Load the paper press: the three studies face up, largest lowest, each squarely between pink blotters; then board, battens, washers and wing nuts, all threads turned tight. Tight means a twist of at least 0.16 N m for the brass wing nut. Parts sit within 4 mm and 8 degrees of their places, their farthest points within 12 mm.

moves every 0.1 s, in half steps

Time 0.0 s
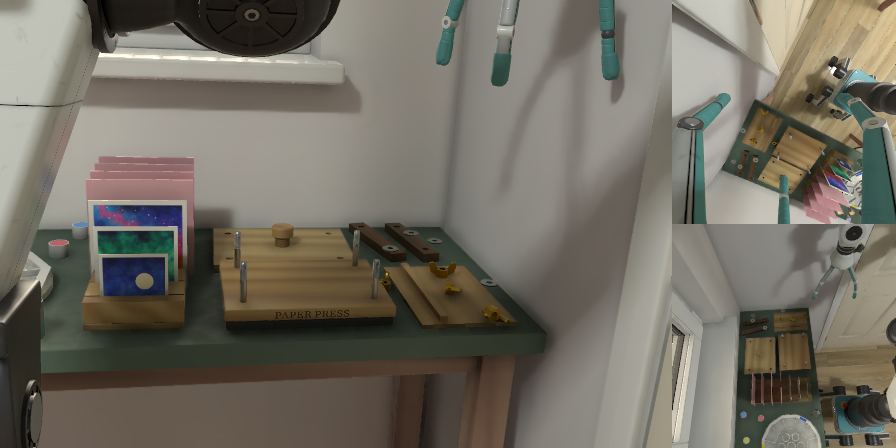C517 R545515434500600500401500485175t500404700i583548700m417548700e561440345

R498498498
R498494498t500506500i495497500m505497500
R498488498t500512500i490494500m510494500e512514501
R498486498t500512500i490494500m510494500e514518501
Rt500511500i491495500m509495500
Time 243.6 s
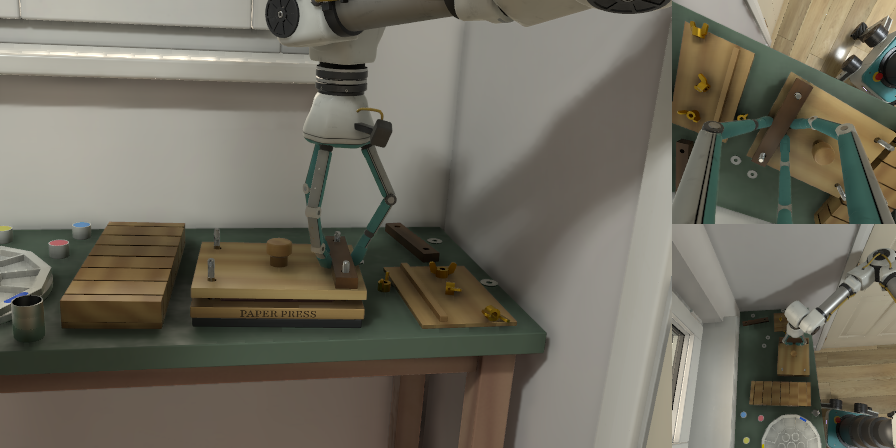C517 R505579469501600501400501493025t500475699i514508698m488509698e552486393

hold
R498498498
hold
hold
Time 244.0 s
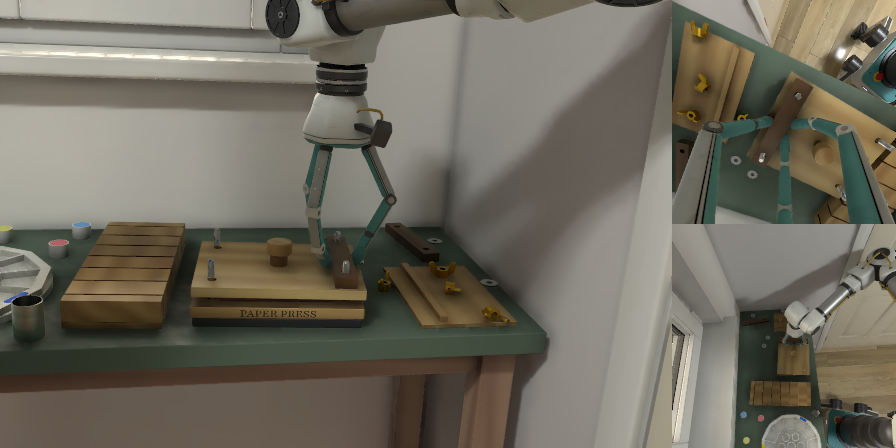C517 R505579469501600501400501493025t500475699i514508698m488509698e552484394

Rt500507499i501497500m501495499
Rt500500501i500500501m501500500
Rt500499500i501500500m499500500
Rt500499500i502501500m498501500
Rt500498499i503501499m497501500
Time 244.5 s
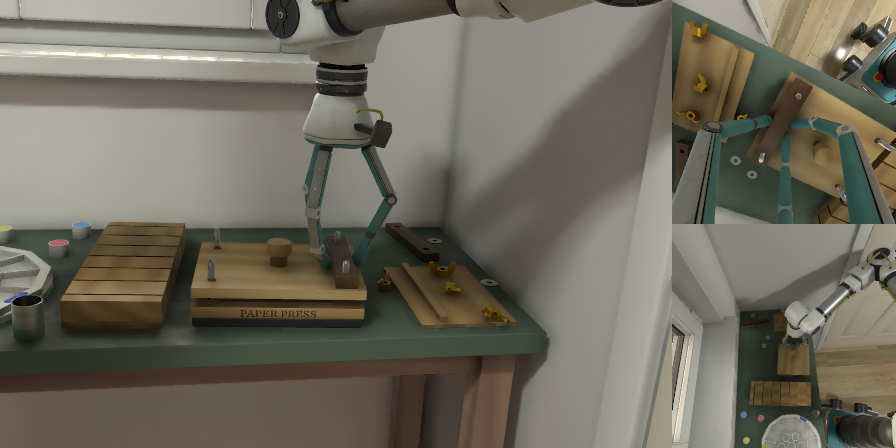C517 R505579469501600501400501493028t500472700i515509698m488510698e552484394

Rt500498500i503501500m497501500
Rt500494500i508504501m489504501
Rt500496500i508504502m489504501
Rt500499500i507504501m491504501
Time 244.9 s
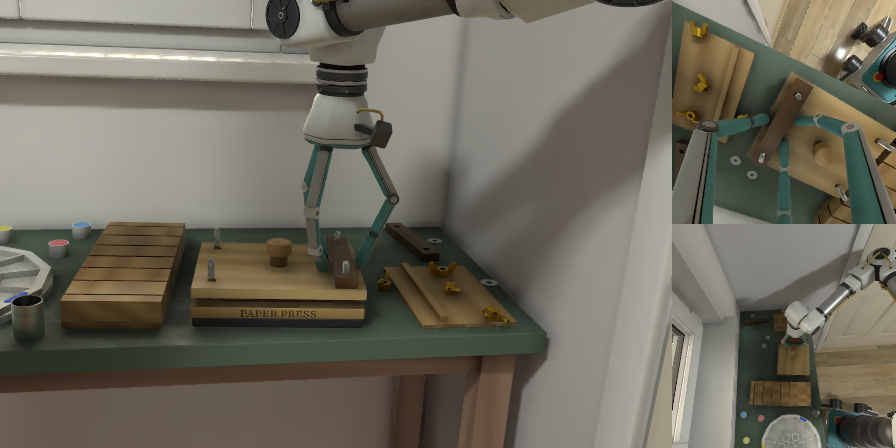C517 R505579469501600501400501493045t500467699i523513699m477514699e552484394

Rt500502500
Ri503502500m498501500
Ri502501501
Rm499500500
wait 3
R500484500t500498500i503502500m498501500
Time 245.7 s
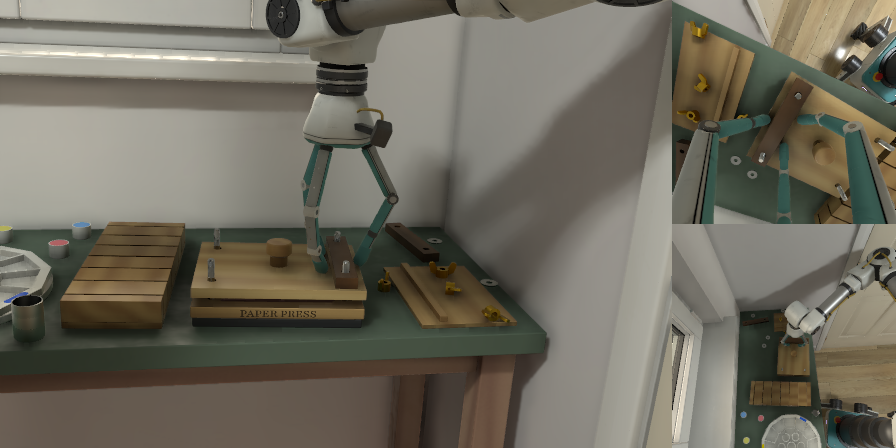C517 R505579469501600501400501493048t500469700i526515699m474515699e552484394

R502462504
R514452529500496500500i502501500
R531464568498492500500
R549486604498486500500i499500500
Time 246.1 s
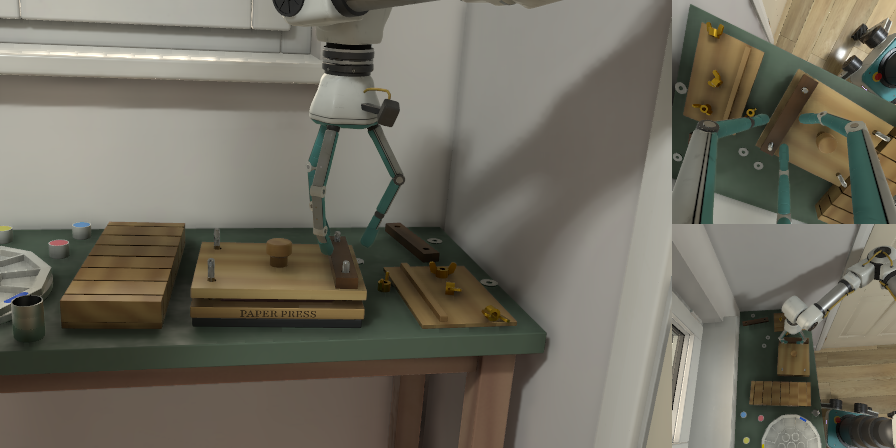C517 R507573473501600501400501491052t500467700i529517700m472516699e552484395

R561504625498484500500
R565514629500482500500
R565520629500482500500
R563522629502482500500
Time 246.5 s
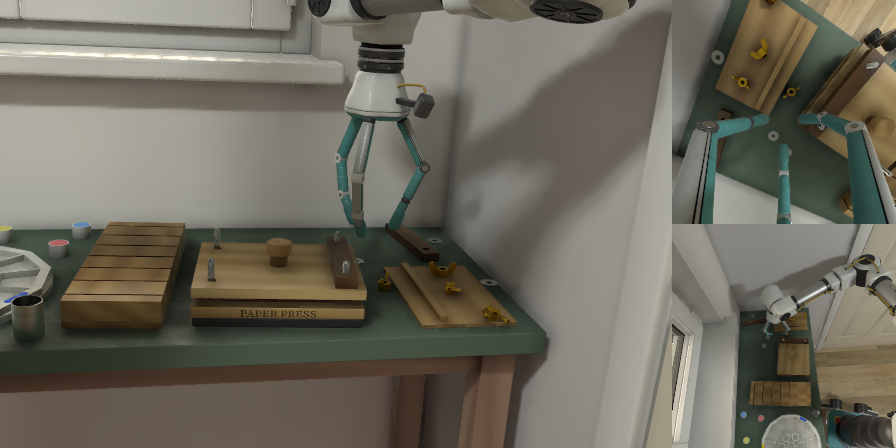C517 R518575495500600499402500481052t500467700i528517700m472516699e546489409

R563526629502482500500
R561528623502482498500
R556530610502484498500
R544526589502488498500
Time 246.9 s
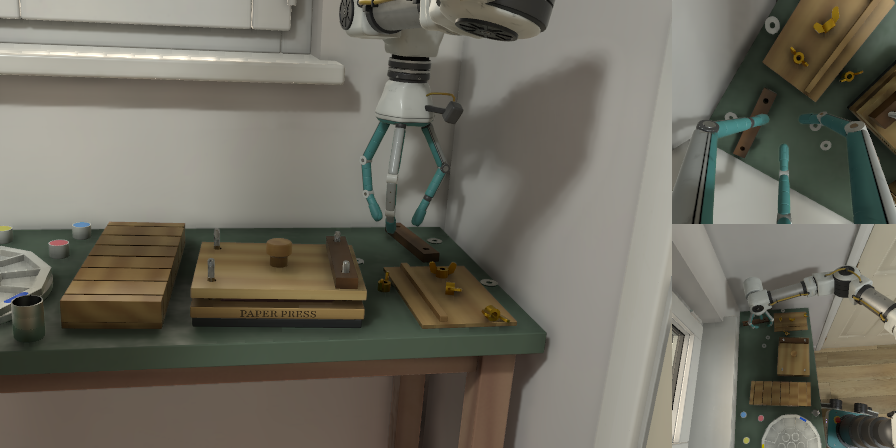C517 R528580517499600499404499471052t500467700i528517700m472516699e534494426

R531518564
R519510538502496496500
hold
R502500502
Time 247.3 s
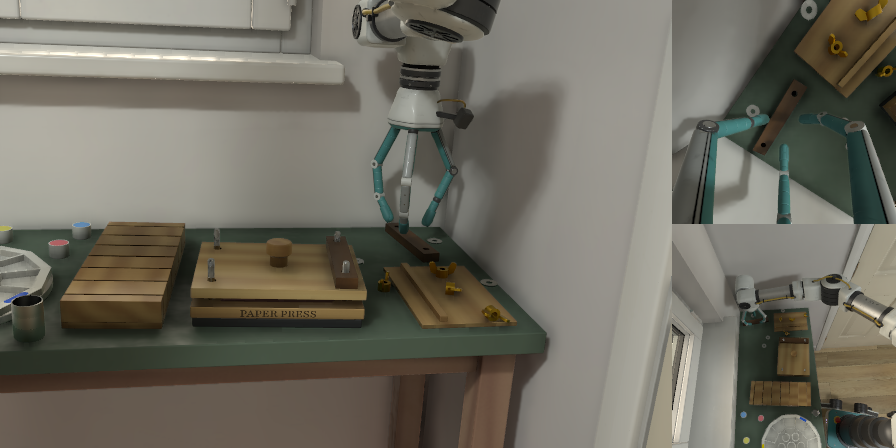C517 R533583526500600499405499467052t500467700i528517700m472516699e526495435

hold
hold
hold
R498502498
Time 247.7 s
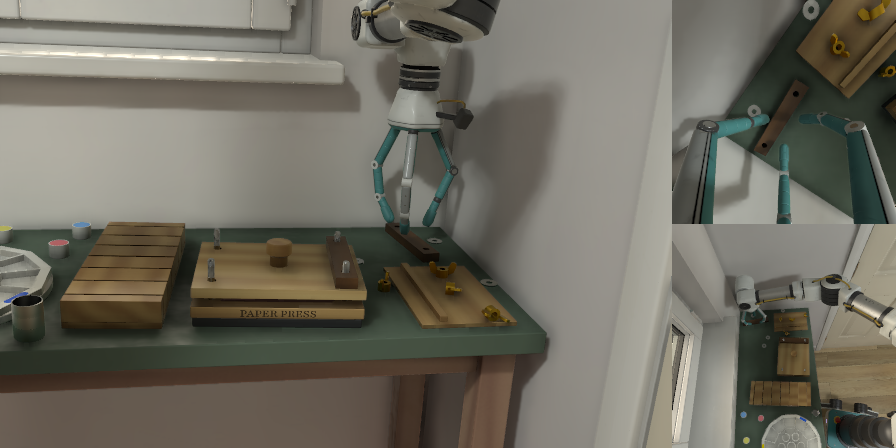C517 R533584526500600500406500467052t500467700i528517700m472516699e526495435

R498508498
R498516498500502500500
R498522498
R498524498
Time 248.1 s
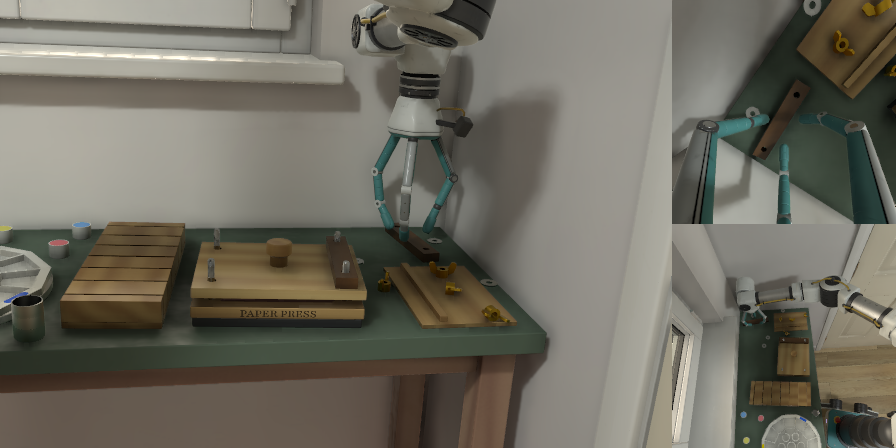C517 R533586526500600499405500468052t500467700i528517700m472516699e525497436

R498522498
R498516498
R498510496
hold
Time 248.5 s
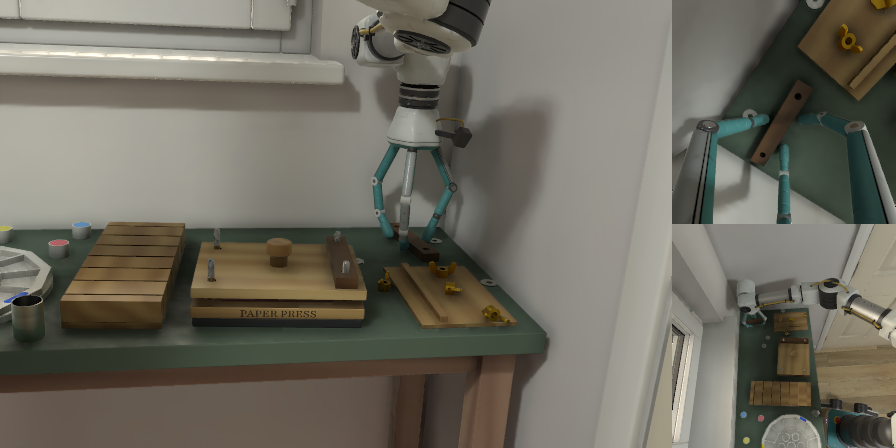C517 R533590526500600499405500468052t500467700i528517700m472516699e524498436

R496500498
R498498498
Rt500503500i498498500m502499500
Rt500505500i496497500m504498500
Rt500505500i496497500
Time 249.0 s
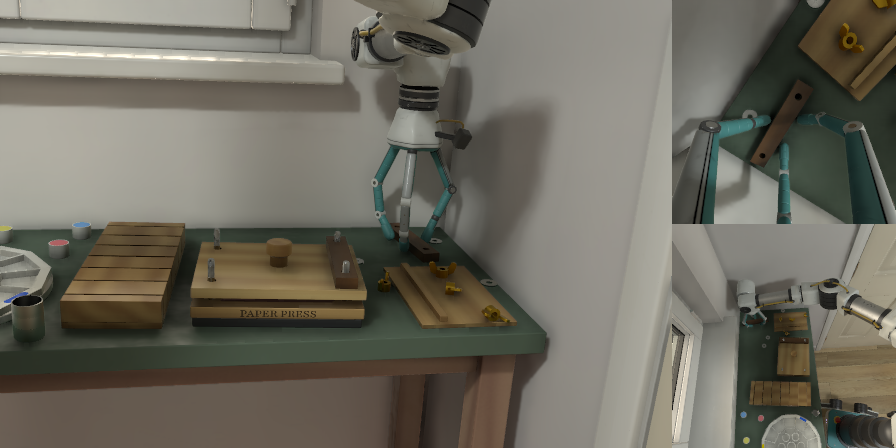C517 R533591526500600500405500468045t500471699i525515700m475515699e524498436

Rt500505500i496498500m504498500
Rt500505500i496498500m504498500
Rt500505500i496498500m504498500
Rt500505500i496497500m504498500
Rt500499500i500499500m504497500
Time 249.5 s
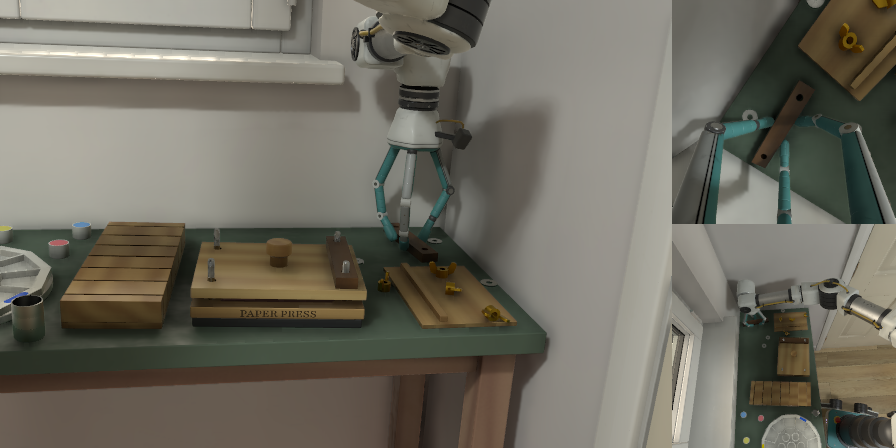C517 R533591526500600500405500468035t500476700i521512700m480513699e524498436

Rt500499500
Rm504497500
Rm504497500
Rt500502500i498499500m501499500
Rt500507498i493496498m505496498
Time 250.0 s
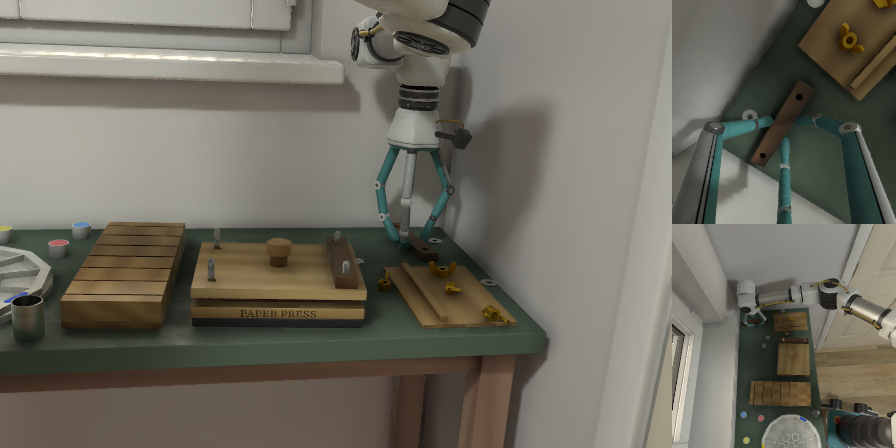C517 R533591526500600500405500468034t500474700i521512700m483511700e524498436

Rt500511497i488493496m509493496
Rt500512496i489493496m511492495
Rt500512497i493493498m510491496
Rt500511497i497493499m506491497
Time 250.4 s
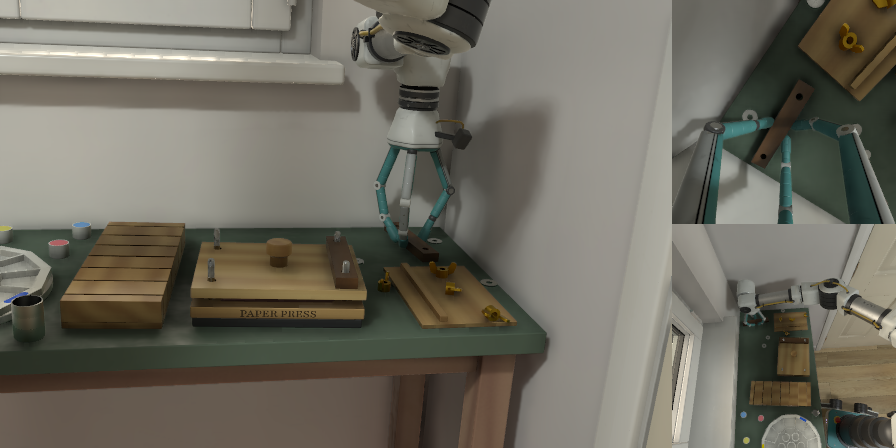C517 R533591526500600500405500468025t500477699i514511698m488511698e524498436

Rm504490498
Ri498492498m503490498
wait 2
Ri499492499m503489498
hold
R496494496
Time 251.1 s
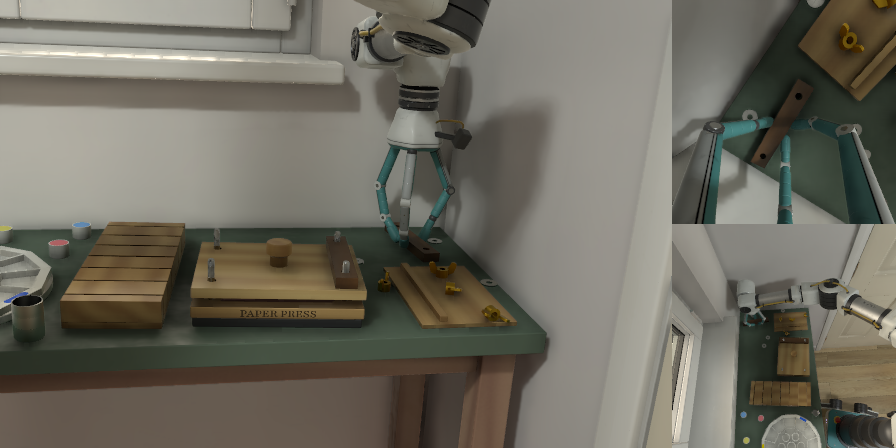C517 R533591526500600500405500468025t500476699i514510698m488509698e524498436

Ri500493499m502490498e500494504
hold
hold
hold
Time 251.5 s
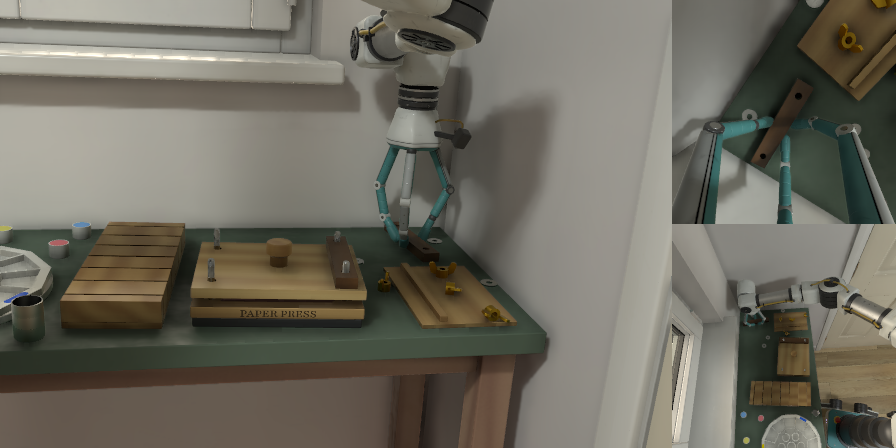C517 R533590526500600500405500468025t500475699i514509698m488509698e524497436

hold
R498492498i500492499m501490498
R498484498
R496470496
R494456494
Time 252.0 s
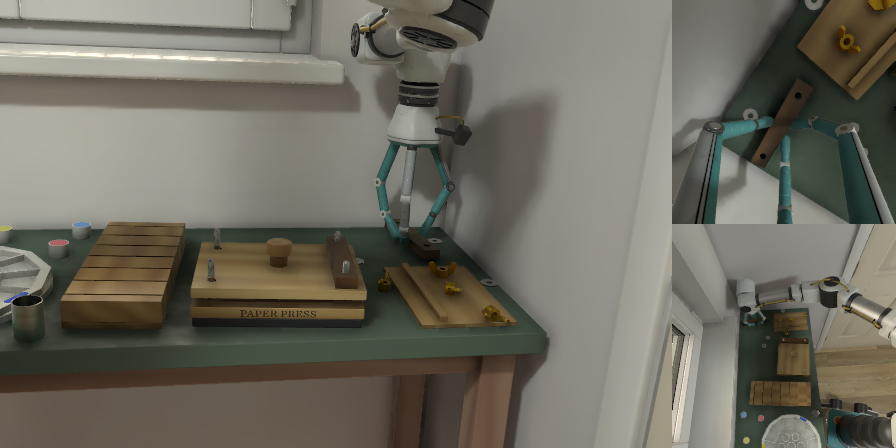C517 R533589526500600500405500468025t500475699i515509698m488509698e525497436

R481438483500502500500
R466424471
R453412458500504500500
R442410450500504500500
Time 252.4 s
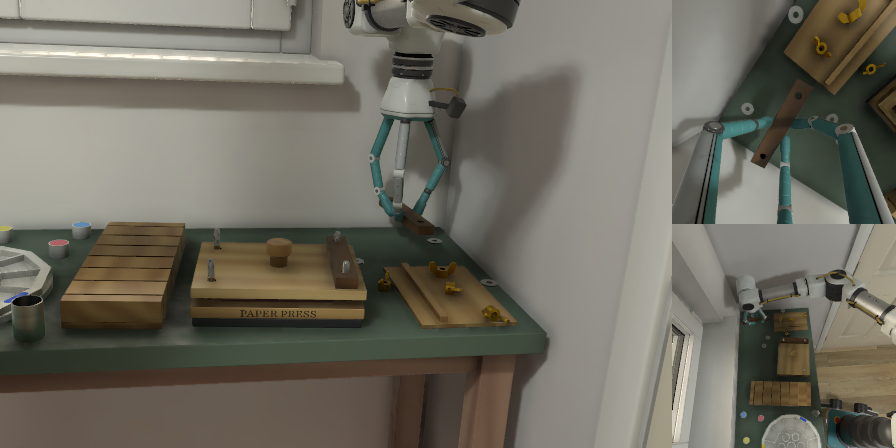C517 R529577523500600500405500469025t500475699i515509698m488509698e531493430

R430422441500506500500
R421440434500506502500
R413464427500508502500e531488460
R410482421498508502500e527492462
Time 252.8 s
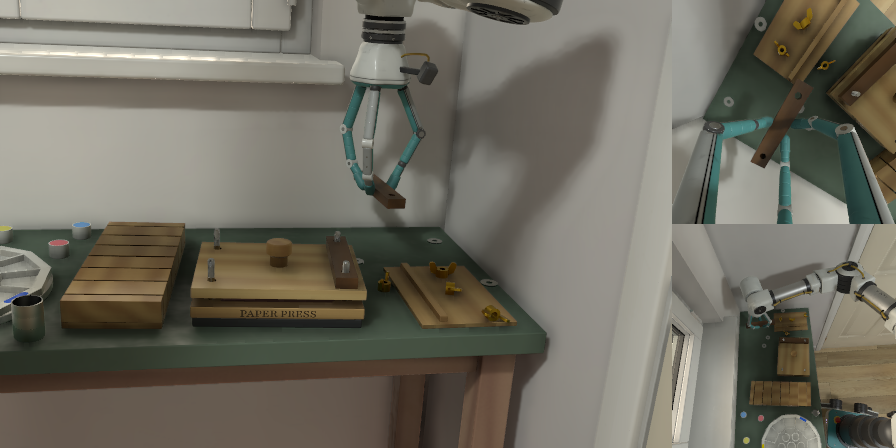C517 R518567514501600501404501472025t500475699i515509698m488509698e539490422

R406494419498510502500
R406496419498510502500
R406496421498510500500
R406498421498508500500
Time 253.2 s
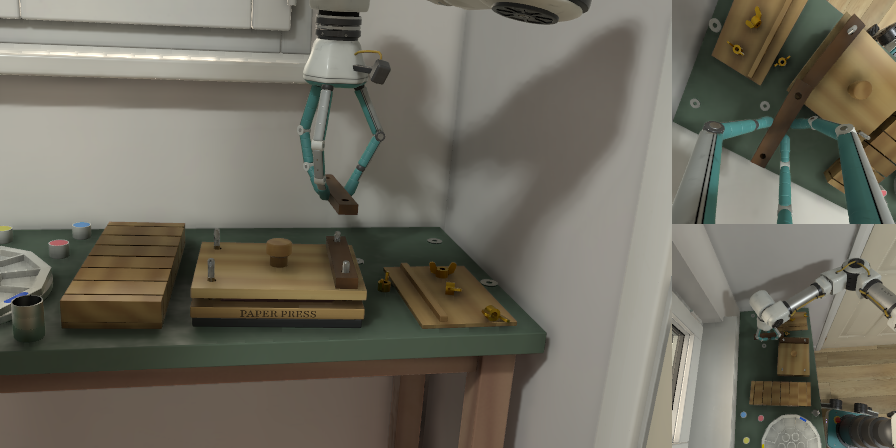C517 R500566499500600500402500479025t500475699i515509698m488509698e542490417

R406498421498508500500
R406498419500508502500
R406498419500510502500
R406498421500510502500
